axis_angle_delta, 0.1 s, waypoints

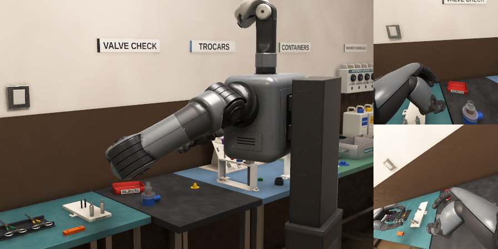R 480 -138 223, 22 88 -43, 94 -31 -15, 24, tips 17 19 123, 26 74 125, 6 44 75, -13 40 67. L 567 66 194, 22 -64 -73, -93 9 -36, 48, tips 17 -15 123, 26 -79 125, 6 -79 124, -13 -41 66. Base. Camera -494 1283 574, 54 -83 -15, -84 -54 -1

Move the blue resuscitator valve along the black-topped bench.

right position: -2.4 -0.7 -4.5; rotation: -0.84 0.52 -0.17 3.2; gripper: 2.3; thumb: 0.0 -0.1 0.0; index: 0.0 0.0 0.0; middle: 0.0 0.0 0.0; ring: 0.0 0.0 0.0
left position: 0.7 -7.7 -3.2; rotation: 0.62 -0.18 -0.76 28.4; gripper: 4.8; thumb: 0.0 0.0 0.0; index: 0.0 0.0 0.0; middle: 0.0 0.0 0.0; ring: 0.1 0.1 0.1
base: 0.0 0.0 0.0
